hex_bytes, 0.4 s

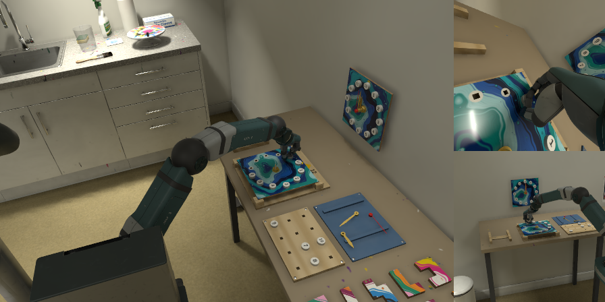R 173 846 1033, 0 100 0, 71 0 70, 0, tips 18 34 105, 20 49 106, 6 43 74. Base. Camera 872, -5 61 79, 100 9 0

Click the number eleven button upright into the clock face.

8037FF885800800800FFF7FA822801800800800800800800800800800
